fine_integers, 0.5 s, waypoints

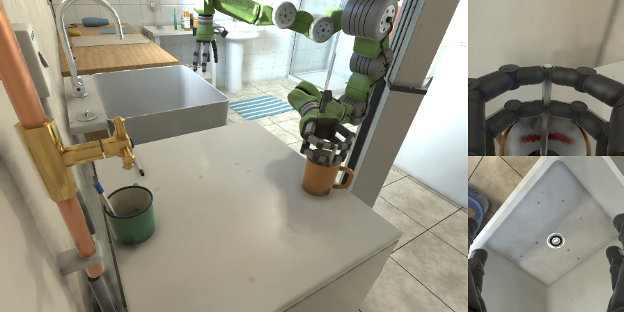R 631 72 982, 0 0 -100, 0 100 0, 126, tips 18 -74 147, 18 74 147, -18 74 147, -18 -74 147. L 133 608 974, -34 93 -13, 94 34 1, 2, tips 18 10 130, 18 -8 130, -18 -9 130, -18 10 130. Camera 228 1138 1291, 20 -80 -56, -96 -27 5
63112,7167,98189,-2,-31400,14,12610,1842,-7382,14668,1842,7363,14674,-1842,7364,14674,-1842,-7363,14674,13318,60815,97444,-10215,-14675,-9067,212,1843,980,13002,1842,-833,13009,-1842,-880,12984,-1842,950,12992

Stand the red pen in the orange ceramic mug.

63139,7186,98199,-2,-31410,2,12610,1842,-7381,14669,1842,7362,14675,-1842,7362,14675,-1842,-7362,14675,13370,60837,97451,-10237,-14675,-9043,848,1843,1248,13009,1842,-1231,13040,-1842,-1290,13004,-1842,1235,13015
